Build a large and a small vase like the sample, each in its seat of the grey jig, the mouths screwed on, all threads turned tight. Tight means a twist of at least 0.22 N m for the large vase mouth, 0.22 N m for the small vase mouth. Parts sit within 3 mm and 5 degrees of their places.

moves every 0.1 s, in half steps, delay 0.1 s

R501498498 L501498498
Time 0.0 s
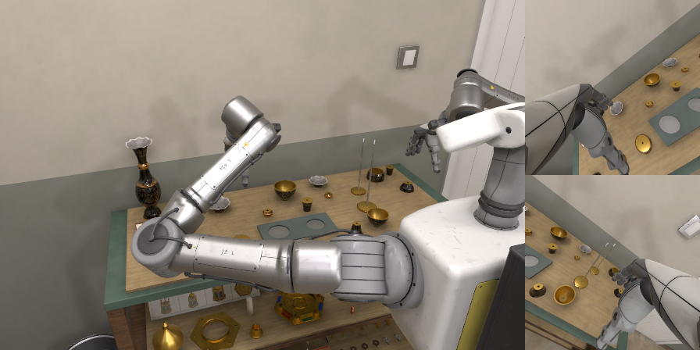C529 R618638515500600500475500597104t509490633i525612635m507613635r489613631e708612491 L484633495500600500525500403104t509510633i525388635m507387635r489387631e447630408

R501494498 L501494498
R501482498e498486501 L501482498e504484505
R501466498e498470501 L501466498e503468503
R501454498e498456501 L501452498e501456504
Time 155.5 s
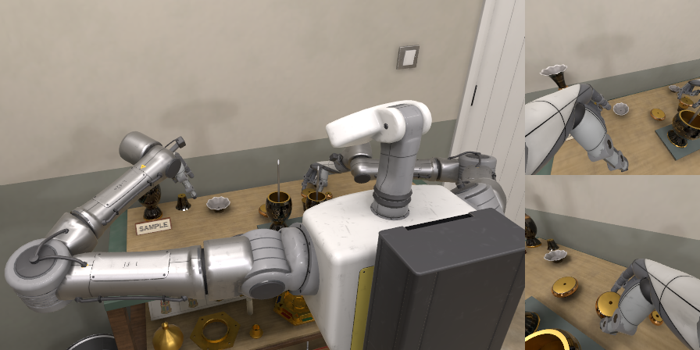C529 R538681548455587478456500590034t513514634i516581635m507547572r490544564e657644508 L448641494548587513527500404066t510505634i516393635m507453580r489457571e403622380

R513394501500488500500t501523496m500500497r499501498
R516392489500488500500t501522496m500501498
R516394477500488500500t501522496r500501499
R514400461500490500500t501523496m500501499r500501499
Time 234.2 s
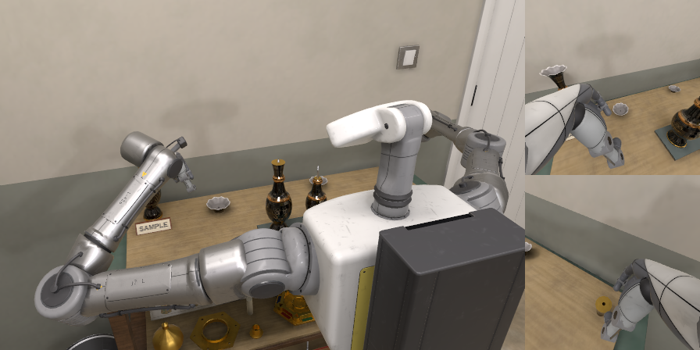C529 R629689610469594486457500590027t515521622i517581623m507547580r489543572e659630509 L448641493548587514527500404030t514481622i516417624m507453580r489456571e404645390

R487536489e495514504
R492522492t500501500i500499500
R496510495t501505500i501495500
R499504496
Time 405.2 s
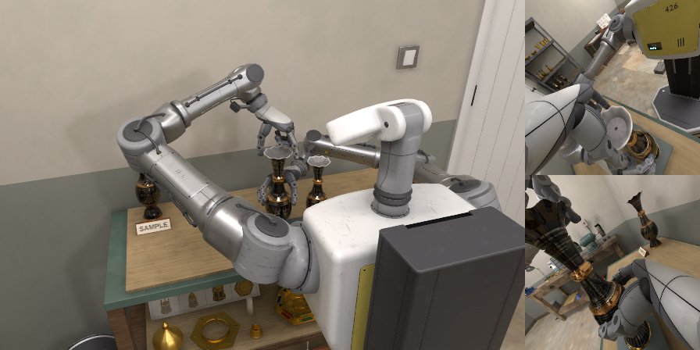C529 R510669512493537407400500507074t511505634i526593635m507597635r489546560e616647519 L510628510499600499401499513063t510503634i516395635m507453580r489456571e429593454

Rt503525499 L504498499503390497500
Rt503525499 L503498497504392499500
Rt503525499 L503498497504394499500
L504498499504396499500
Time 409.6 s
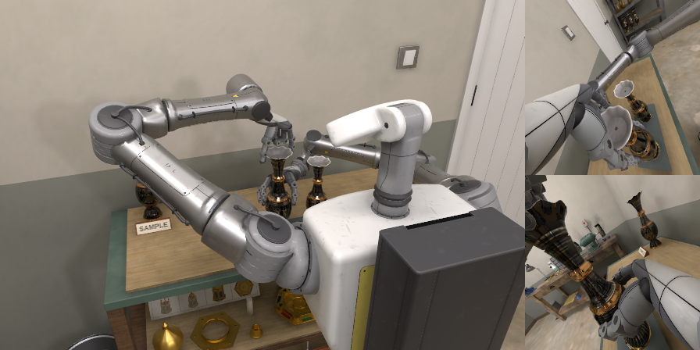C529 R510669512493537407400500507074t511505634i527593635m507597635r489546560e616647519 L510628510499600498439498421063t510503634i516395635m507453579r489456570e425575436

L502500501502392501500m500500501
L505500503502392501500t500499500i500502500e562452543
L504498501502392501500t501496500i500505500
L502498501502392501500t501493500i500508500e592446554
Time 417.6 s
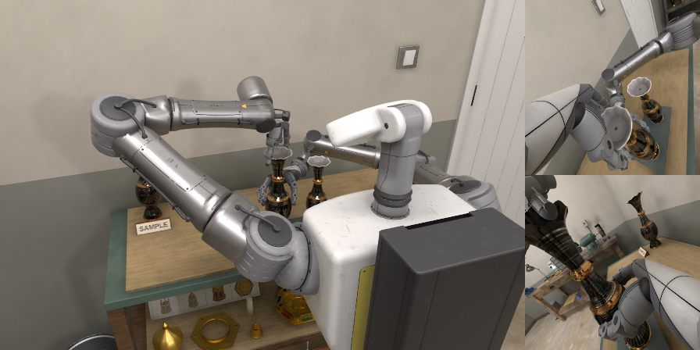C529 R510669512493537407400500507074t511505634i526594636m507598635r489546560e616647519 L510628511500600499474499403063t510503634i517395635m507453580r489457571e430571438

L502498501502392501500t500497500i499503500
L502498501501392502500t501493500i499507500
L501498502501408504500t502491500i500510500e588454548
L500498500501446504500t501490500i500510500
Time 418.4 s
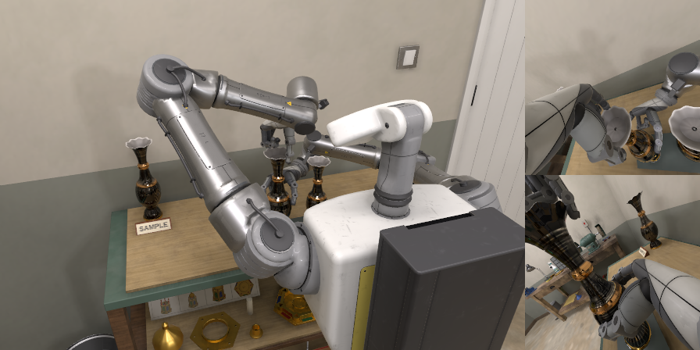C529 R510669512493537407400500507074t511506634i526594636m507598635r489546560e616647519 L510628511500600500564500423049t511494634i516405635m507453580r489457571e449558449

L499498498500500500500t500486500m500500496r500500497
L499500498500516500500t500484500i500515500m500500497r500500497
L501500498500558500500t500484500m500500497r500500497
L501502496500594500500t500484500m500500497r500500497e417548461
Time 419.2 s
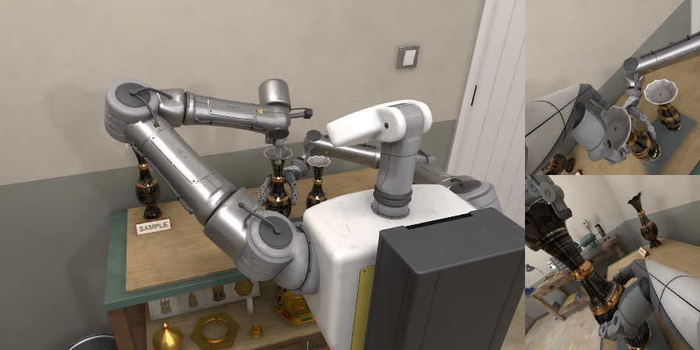C529 R510669512493537407400500507074t511505634i526594636m507598635r489546560e616647519 L510629511499600499479499402047t512493634i516406635m507453571r489456563e428572437

L499500498499604498500t500485500m500499497r500499498e468550496
L498500501499606496500t500485500e476568525
L498500501499606496500t500485500m500499499r500499499
L500500500499608498500t500485500r500499499
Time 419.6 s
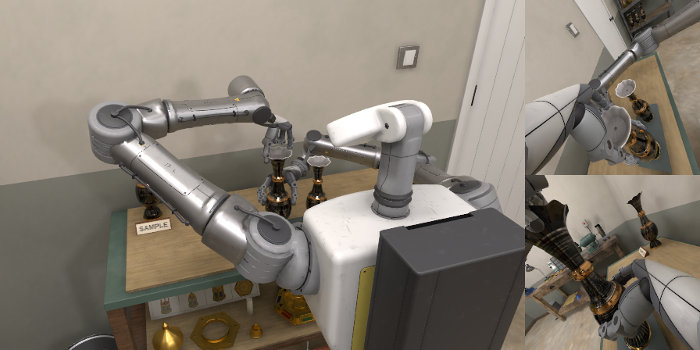C529 R510669512493537407400500507074t511506634i526594636m507598635r489546560e616647519 L510628510499600500422499437048t512493634i516406635m507452568r489455561e424580438

L502500499498610499500t500485500
L502500499498610499500t500485500
L502500499498610499500t500485500e563542593
L502500499498598501500t500490500i501509500
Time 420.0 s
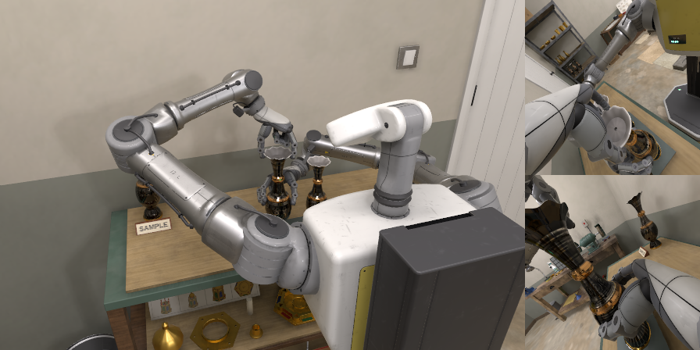C529 R509669512493537407400500507074t511505634i526594636m507598635r489546560e616647519 L509628510500600501401500513048t511493634i516406635m507452568r489454560e428592453

L504500499496560501500t500498500i500502500
L504498499496524501500t500501500i500499500
L501498498498510501500
L501498498500494500500i500499500
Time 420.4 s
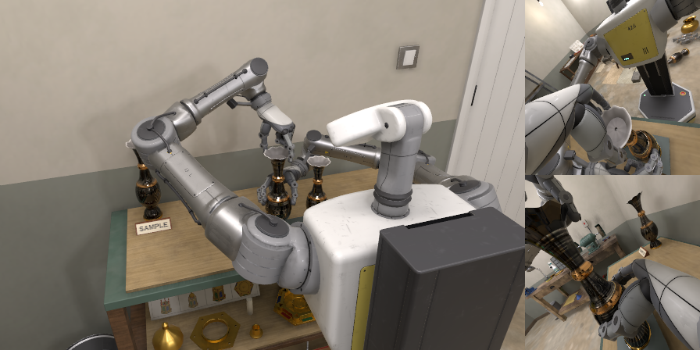C529 R510669512493537407400500507074t511505634i526594636m507598635r489546560e616647519 L509628510500600500418500557051t511496634i517405635m507452568r489454560e437596463

L502498499498450501500t500500501i500499500e470484465
L501498498498410501500t500502500i500496500
L501496496500394500500t499506500i499491500m500501504r500502504
L501498496502392499500t499508500i500490500m500502507r500501506e452456416
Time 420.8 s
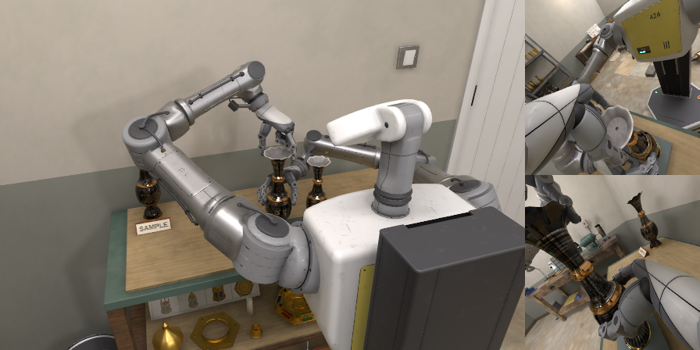C529 R510669512493537407400500507074t511505634i526594636m507598635r489546560e616647519 L510628511499600499401499517055t511498634i517402635m507452568r489454560e428591452

L502498499502390499500t499507500i500495500m500502508r500501506
L504498499504392499500t500501500m500500507r500501506
L504498499504394499500m500499505r500501505
L503498497503396497500r500501504
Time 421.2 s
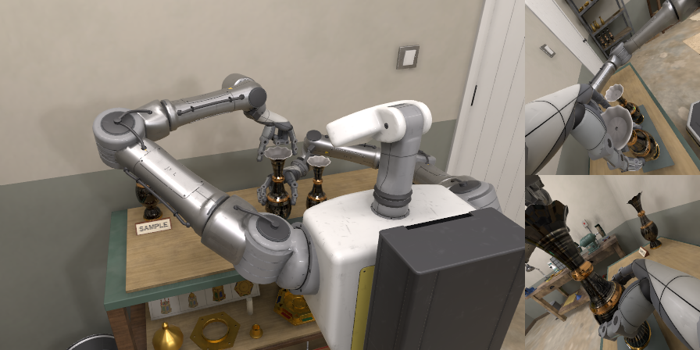C529 R510669512493537407400500507074t511506634i526594636m507598635r489546560e616647519 L510628511499600499414498448065t509505634i517394636m507454577r489455567e424582440

L504500499504396499500
L504500499502394499500m500500501e539458520
L504500501502392499500
L502498501502392501500t500499500i500502500
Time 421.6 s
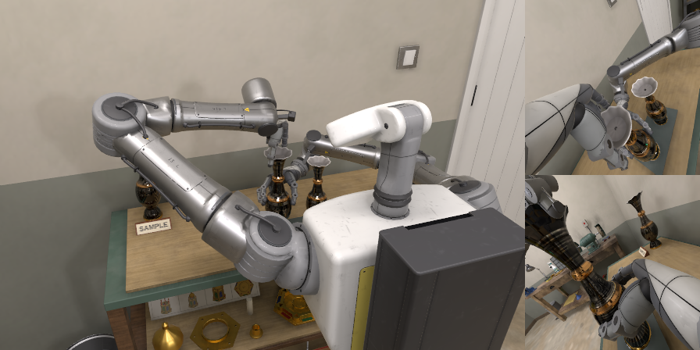C529 R509669512493537407400500507074t511505634i526594636m507598635r489546560e616647519 L510628511500600499476499403064t510503634i516395636m507453580r489456571e428572438

L502498501501390504500t501496500i500505500e590444556
L502498501501400504500t501492500i500508500
L502498499501438504500t502490500i500510500
L500498500501474504500t502490500i500510500
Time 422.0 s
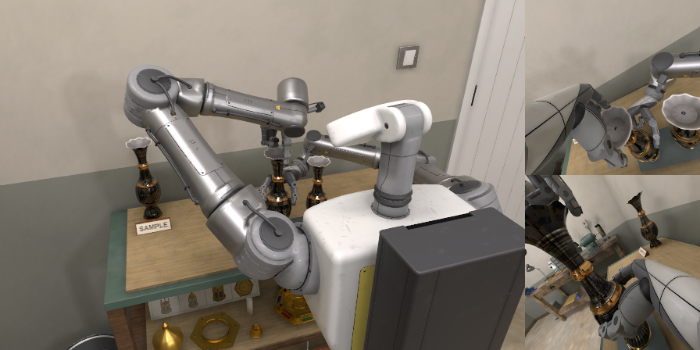C529 R510669512493537407400500507074t511506634i526594636m507598635r489546560e616647519 L510628511501600500552499415056t510499634i517400636m507453580r489456571e444562447

Rt503524499i499486499 Lt500498500i499500500
Lt500496500i500504500m500500499
Lt500491500i500510500m500500496r500500497
Lt500487500i501515500
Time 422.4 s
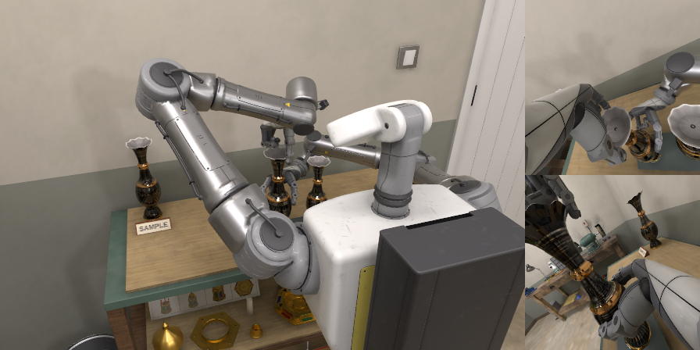C529 R510669512493537407400500507074t511505634i527593635m507598635r489546560e616647519 L510628511500600500561500421050t511494634i516403636m507453580r489456571e448560449

L499498498500510500500t500487500m500500496r500500497
L499500498500550500500t501484500i501516500m500500497r500500497
L501502496500588500500t500484500m500500497r500500497e420544460
L498500494499606498500t500484500m500500497r500500497
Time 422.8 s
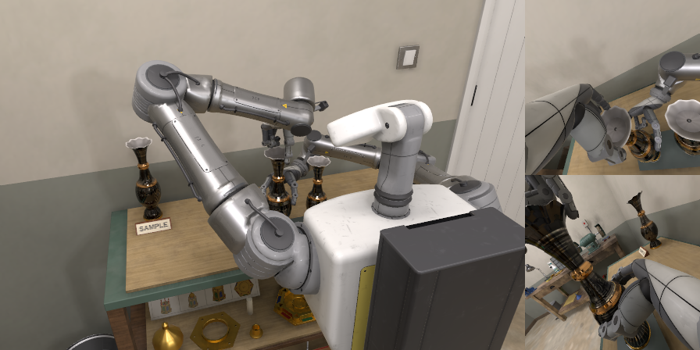C529 R510669512493537407400500507074t511505634i527593635m507598635r489546560e616647519 L511628511500600500548500412048t511493634i517406635m507453575r489456567e444563448

L499500496499610498500t500484499m500500497r500499497
L499500496499608498500t500485499m500500497r500499497e436550457
L499500496501608498500t500485499m500500497r500499497
L499500498501606498500t500485500m500499497r500499498
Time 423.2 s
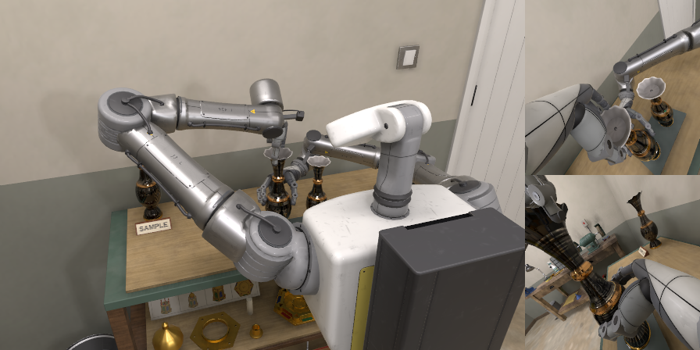C529 R509669512493537407400500507074t511505634i527593635m507598635r489546560e616647519 L510629511499600499471499404047t512493634i517406635m507453571r489456563e428573438

L498500501499604498500t500485500e480562524
L500500500498606499500t500485500r500499499
L500500500497608497500t500485500r499499499
L500500500497608497500t500485500
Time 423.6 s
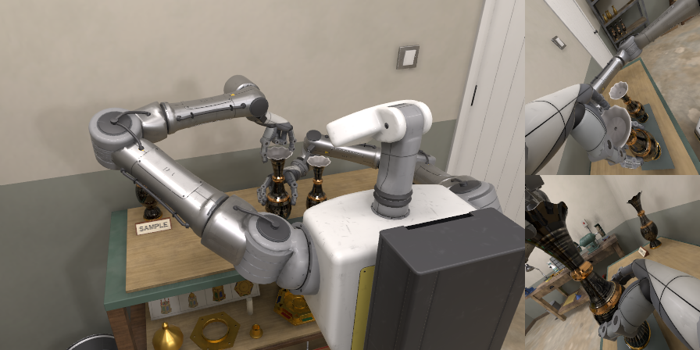C529 R509669512493537407400500507074t511505634i527593635m507598635r489546560e616647519 L510629510498600501412499453048t511493634i517406636m507452568r489454561e424584441

L500500500498610499500t500485500
L502500499498610501500t500485499e562540591
L502500499498602501500t500488500i500511500
L502498499496568501500t500496500i500504500
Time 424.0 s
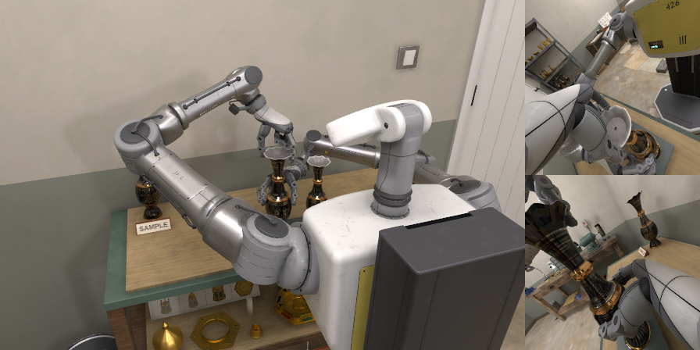C529 R509669512493537407400500507074t511505634i527593635m507598635r489546560e616647519 L509629510500600501405500532048t511493634i517407636m507452568r488454560e431595457

L502498499496530501500t500500501i500499500
L501498498498512501500t500501500
L501498498498500501500i500499500
L504498499498458501500e476486473
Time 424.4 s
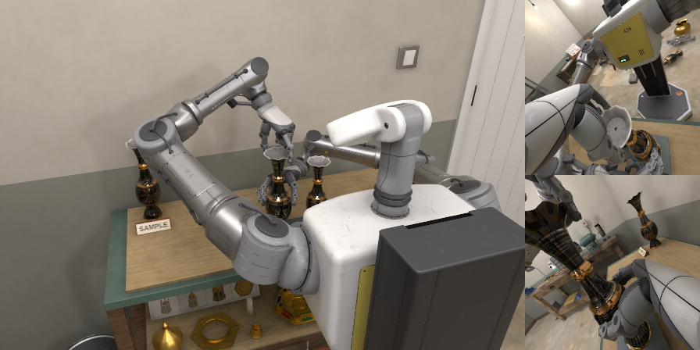C529 R510669512493537407400500507074t511505634i527593635m507598635r489546560e616647519 L509629511501600500420500561051t511495634i517405635m507452568r488454560e438597464

L503498497501416502500t500502500i500497500
L500496494500396500500t499506500i500493500m500501503r500501503
L501496496502392499500t498509500i499490500m500501506r501501506e446460415
L502498499502392499500t499508500i499494500m500500506
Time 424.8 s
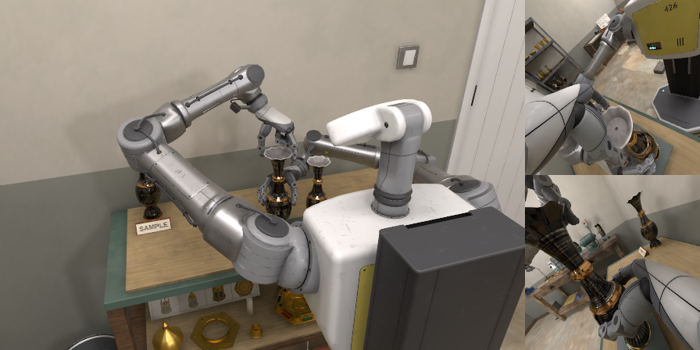C529 R510669512493537407400500507074t511505634i527593635m507598635r489546560e616647519 L510629510499600499401499514056t511499634i517401636m507452569r488454561e429593454

L502498499503392497500t500502500m500500507r500501506
L502498499503394497500t501498500m500500506r500501505
L503498497503396497500r500501504
L505498496502394499500m500500503e517454485
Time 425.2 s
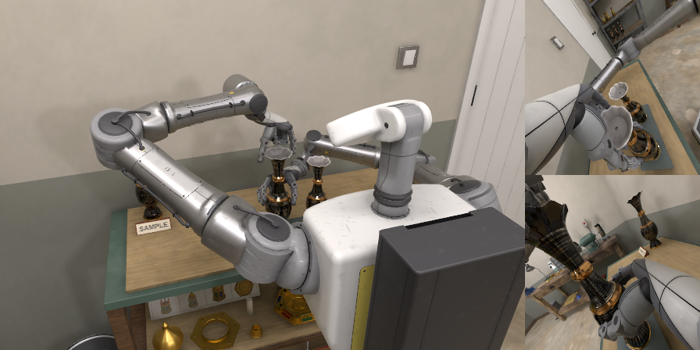C529 R510669512493537407400500507074t511505634i527593635m507598635r489546560e616647519 L510628511499600499421499439064t510504634i516395636m507453578r489456569e424582439

L504500499502392499500r500501501
L504500501502392501500
L503498503502392501500t500498500i500501500e565452546
L503498503502392501500t501495500i500505500
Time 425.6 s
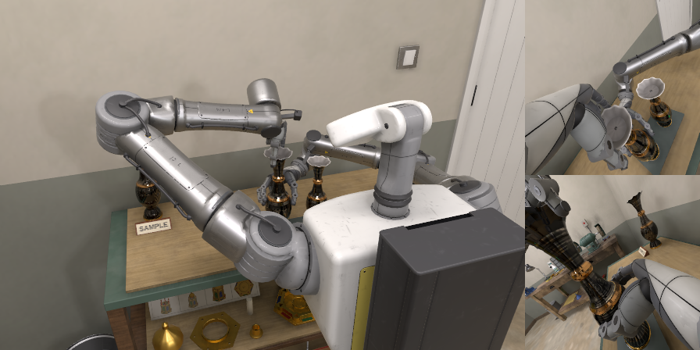C529 R509669512493537407400500507074t511505634i527593635m507598635r489546560e616647519 L510629511501600499489499401063t510503634i516395636m507453580r489457571e430572440

L502498501501396504500t501492500i500508500
L500498500501430504500t502490500i500510500
L499498498501468504500t502490500i500510500
Lt500498500i500501500
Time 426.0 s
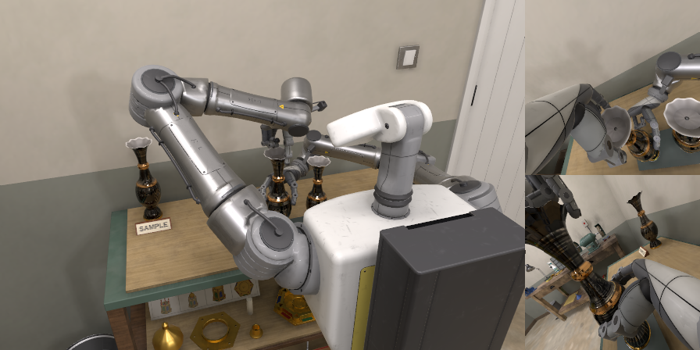C529 R510669512493537407400500507074t511505634i527593635m507598635r489546560e616647519 L510628511501600500555499416051t511495634i516403636m507453580r489457571e445563449

L499498498t500494501i500505501m500500498r500500499
Lt500488500i500511500m500500496r500500497
Lt500485500i500514500
L499498498500504500500t500485500i500514500m500500497r500500497
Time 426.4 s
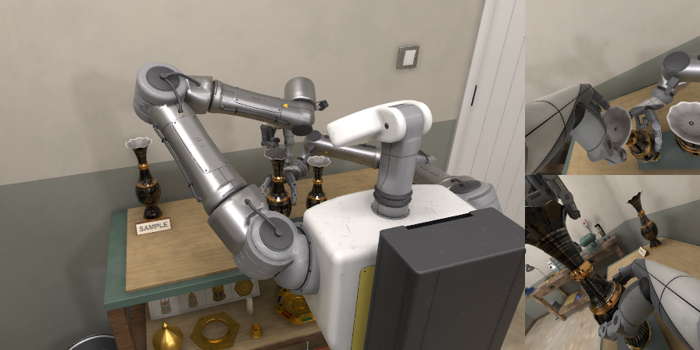C529 R510669512493537407400500507074t511505634i527593635m507598635r489546560e616647519 L510628511500600500558500419049t511494634i517404636m507453578r489457570e446562450

L501500498500540500500t500485500i500514500m500500497r500500497e466516482
L501500498500580500500t501485500i501514500m500500497r500500497
L496500495500600500500t500485499m500500497r500499497
L496502495501606498500t500485499m500500497r500499497e420554450
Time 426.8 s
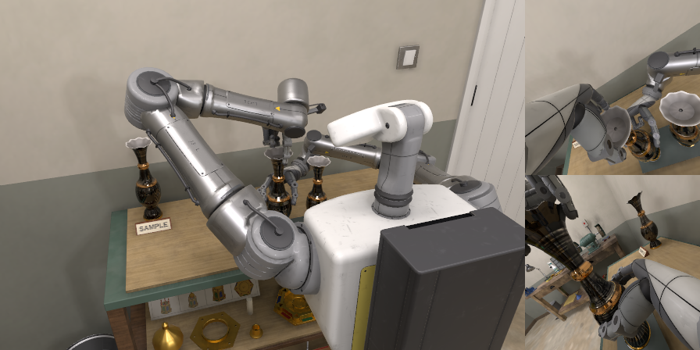C529 R510669512493537407400500507074t511505634i527593635m507598635r489546560e616647519 L510629511499600499523499403048t511493634i516406635m507453574r489457565e435569444

L499500496501608498500t500485499m500500497r500499497
L499500498499606498500t500486500m500500497r500499497
Rt505525499i497487500 L498500499499604498500t500486500m500500497
L499500498499602496500t500486500m500499498r500499498
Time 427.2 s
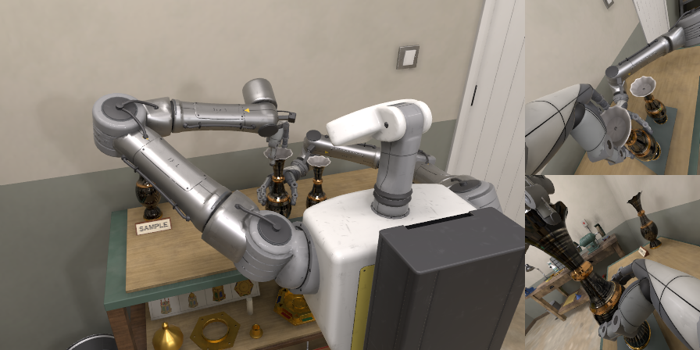C529 R510669512493537407400500507074t511505634i527593635m507598635r489546560e616647519 L510629510498600499455499411047t512492634i517406635m507453571r489455562e426575437

L500500500499602496500t500485500m500499498r500498499
Rt505525498 L500500500499606498500t500485500
Rt505525498 L500500500499606498500t500485500
Rt505525498 L502500499498606499500t500485500e542550586
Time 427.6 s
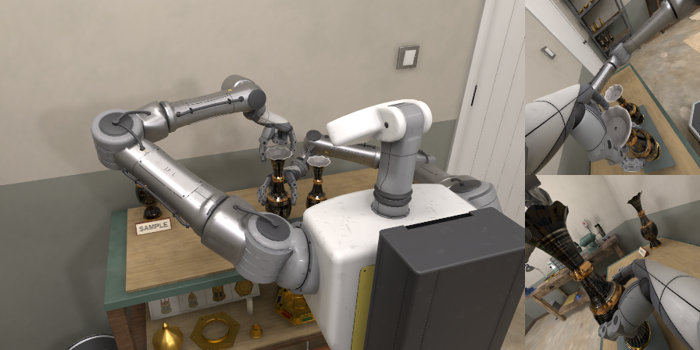C529 R509669512493537407400500507074t511505634i526593636m507598635r489546560e616647519 L509629510499600501403499477048t512493634i517406636m507452568r489453560e425589447

Rt505525498 L502500499496608499500t500485500
Rt505525499 L502500499498606501500t500487500i500511500e565534586
L502500499498574501500t500494500i500505500
L503498497496534501500t500499500i500499500
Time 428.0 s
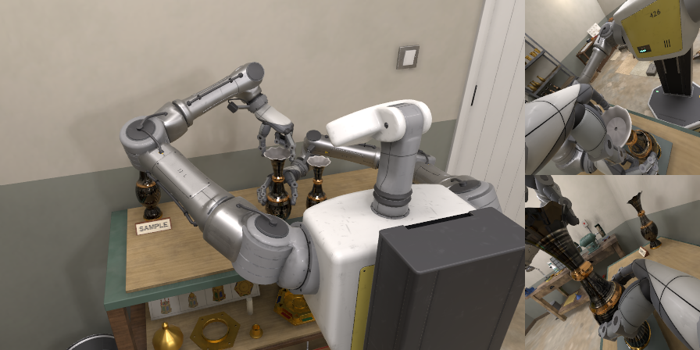C529 R509669512493537407400500507074t511505634i526593636m507598635r489546560e616647519 L509629511500600501410500544048t511493634i517406636m507452568r489453560e434594459

L501498498498512501500t500501500
Li500499500
L501498498498468501500i500499500
L503498497498424501500t500501500i500498500e454480446
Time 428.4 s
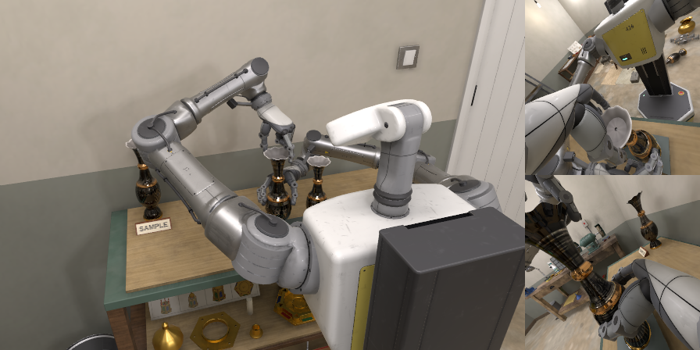C529 R510669512493537407400500507074t511505634i526593636m507598635r489546560e616647519 L509629511500600501418500558052t511496634i517404635m507452568r489453560e437595463

L501498496500398500500t499504500i500493500m500501503r500501502
L501496496502392499500t499508500i500491500m500501506r500502506
L501496498502390499500t499508500m500502508r500503507e461450417
L502498499501392498500t499503500m500501508r500502507
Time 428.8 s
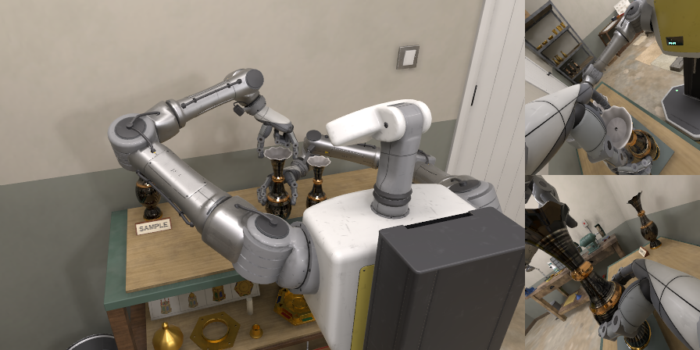C529 R510669512493537407400500507074t511505634i526593636m507598635r489546560e616647519 L510629510499600499401498485062t510502634i517396635m507453572r489455564e425586445

L504498499503394497500i499500500m499500506r500501505
L504500499504396499500t500498500
L504500499504396499500m500499502r500500502
L504498499502394499500e531458508
